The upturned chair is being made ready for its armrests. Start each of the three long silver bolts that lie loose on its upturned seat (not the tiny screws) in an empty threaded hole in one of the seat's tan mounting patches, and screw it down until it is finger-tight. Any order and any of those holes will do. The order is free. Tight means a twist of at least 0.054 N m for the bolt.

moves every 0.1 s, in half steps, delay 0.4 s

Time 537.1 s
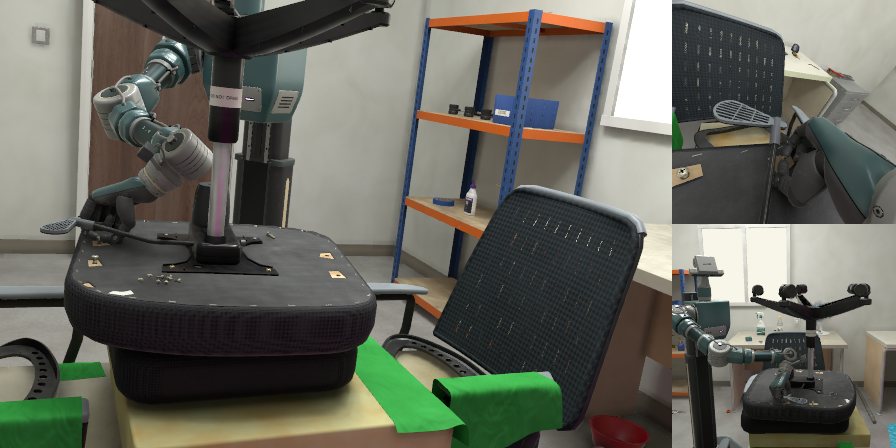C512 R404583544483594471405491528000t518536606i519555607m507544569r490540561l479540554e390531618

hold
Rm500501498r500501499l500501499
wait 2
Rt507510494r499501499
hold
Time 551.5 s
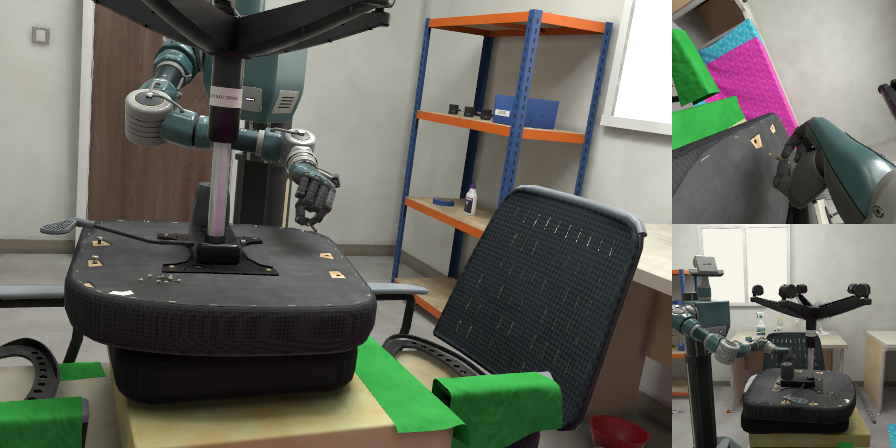C512 R495571571482578440564463433000t518535606i519555608m507544566r490542559l478540554e403534618

R515498491492468518500e489498500
R515500489492466518500e490496498
R516500487492466518500e493494497
R514500488491468520500e495490496
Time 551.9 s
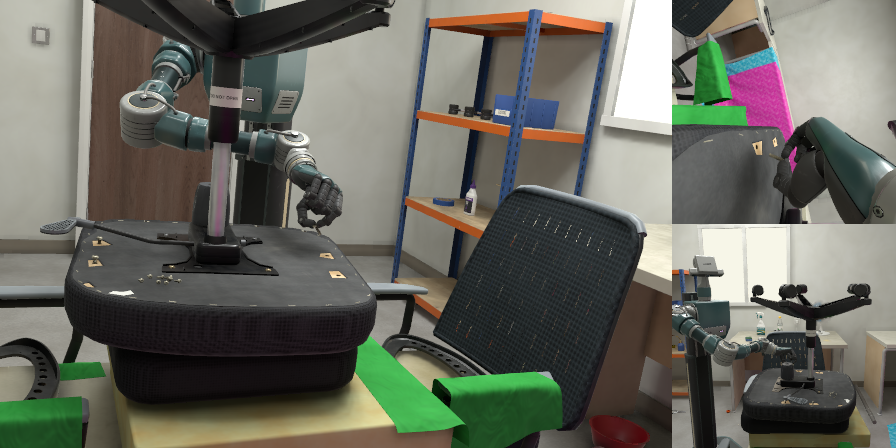C512 R498571568487572432583470452000t518535606i519555608m507544566r490542559l478540554e401534619

R514498488491468520500e496486494
R515498489491466520500e499480491
R516502487494466519500e503476488
R514506487492468518500e505476489
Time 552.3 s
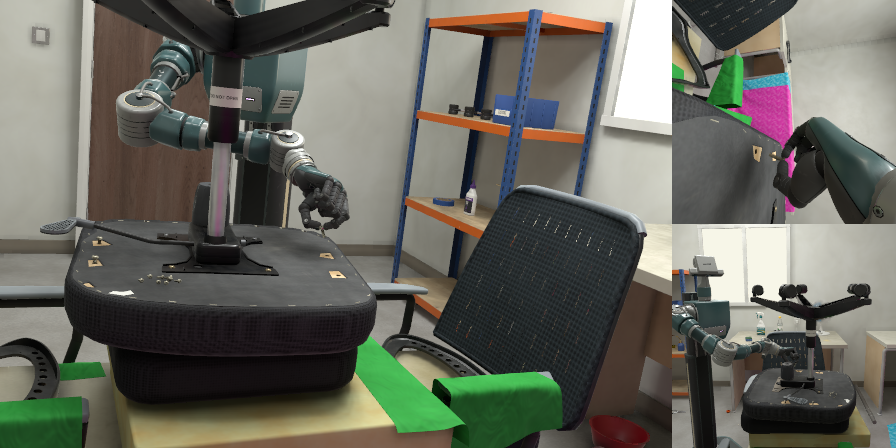C512 R502571565494567426595481474000t518535606i519555608m507544566r490542559l478540554e399533618

R511520489495478513500e507498499
R507530490496486509500e508518508
R502526494
hold
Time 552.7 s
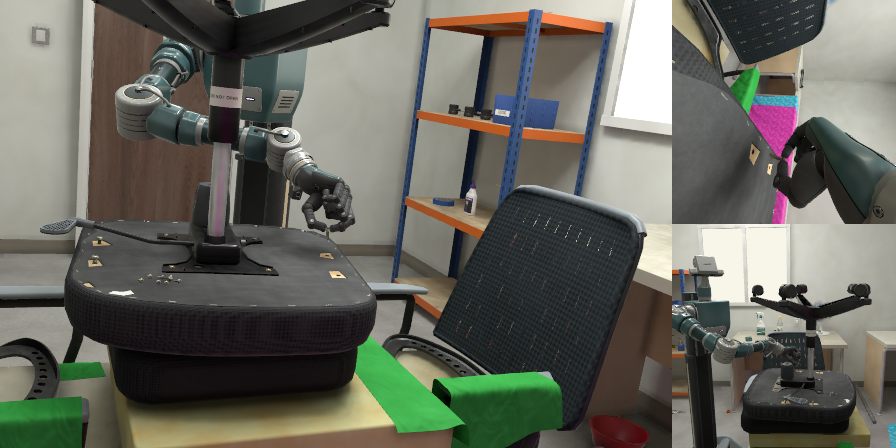C512 R505571561503562422600496501000t518535606i519555608m507544566r490542559l478540554e400529616

hold
hold
Rt499503499
hold
